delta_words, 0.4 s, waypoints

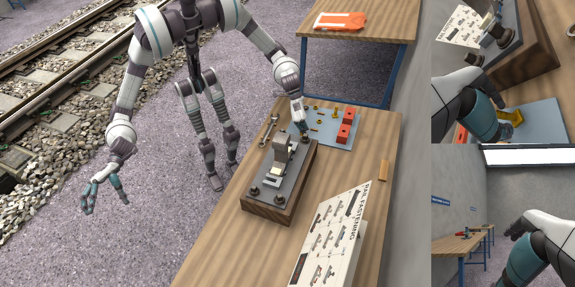R -562 837 556, 15 60 -79, -61 -57 -55, 119, tips 21 -14 152, 30 130 154, 6 130 155. L 286 1046 1052, 33 94 0, 5 -1 100, 18, tips 21 -31 153, 23 -85 154, 9 -54 93. Base. Camera 1112, -12 71 69, 99 17 0

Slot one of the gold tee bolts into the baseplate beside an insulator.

R right 0t500500500i500500500m500500500 L right 1 down 3 near 1 tipaway 0 close 5t500495500i500503500m500500499 B500500500
